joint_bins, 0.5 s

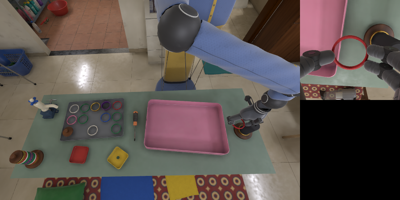R joints 94 2 -110 85 -69 5 82, 749 172 167, 1 1 -100, -3 100 1, 52, tips 0 -38 164, 15 37 166, -15 37 166. Torso joints 833. Base. Camera 997 -295 914, -48 -3 -88, 1 100 -4

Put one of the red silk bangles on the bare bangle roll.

122 93 128 86 126 139 138 62 128 128 128 128 128 128 128 128 128 129 128 128 128
